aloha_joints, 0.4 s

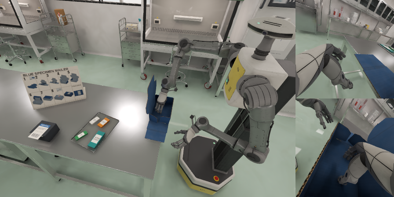R joints 81 35 -123 98 12 -4 69, 537 8 18, 1 0 -100, 17 99 0, 69, tips 12 9 134, 25 93 135, 7 94 135, -11 94 131. L joints -26 10 -36 110 -67 -73 154, 386 250 -7, 79 1 -61, 2 -100 0, 89, tips 10 2 134, 25 -103 135, 7 -103 135, -12 -104 132. Torso joints 783. Base. Camera 427 873 894, 20 -72 -66, -96 -29 3
[-0.459, 0.183, -0.634, 1.918, -1.173, -1.275, 2.694, 0.86, 0.010, 0.002, 0.134, 0.025, -0.103, 0.135, 0.007, -0.103, 0.135, -0.012, -0.104, 0.132, 1.420, 0.614, -2.153, 1.707, 0.206, -0.073, 1.197, 0.66, 0.012, 0.009, 0.134, 0.025, 0.093, 0.135, 0.007, 0.094, 0.135, -0.011, 0.094, 0.131, 0.783, 0.000, 0.000, 0.000]

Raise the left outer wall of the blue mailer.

[-0.430, 0.121, -0.587, 1.849, -1.156, -1.265, 2.831, 0.86, 0.010, 0.002, 0.134, 0.025, -0.103, 0.135, 0.007, -0.103, 0.135, -0.012, -0.104, 0.132, 1.409, 0.603, -2.159, 1.687, 0.210, -0.065, 1.193, 0.72, 0.012, 0.008, 0.134, 0.025, 0.093, 0.135, 0.006, 0.102, 0.137, -0.011, 0.094, 0.131, 0.783, 0.000, 0.000, 0.000]
